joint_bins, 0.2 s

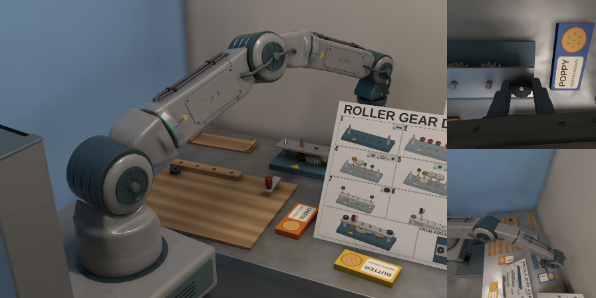R joints 8 68 -17 46 17 68 147, 742 -174 74, 0 -1 -100, 21 -98 1, 29. Torso joints 595. Base. Camera -539 -693 765, 72 54 -44, 58 -81 -5

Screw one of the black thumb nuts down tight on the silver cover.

128 128 128 129 128 127 128 90 128 128 128 128
